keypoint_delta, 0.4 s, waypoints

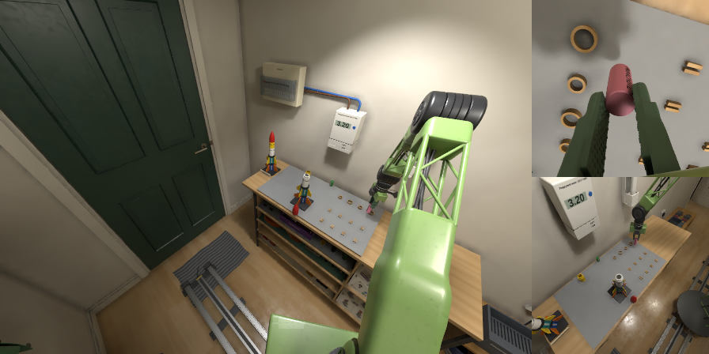R 639 812 724, 0 100 0, -21 0 -98, 23. Base. Camera 931, 0 63 78, 100 0 0

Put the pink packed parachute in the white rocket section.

R448422518495500476505499522 B500500500
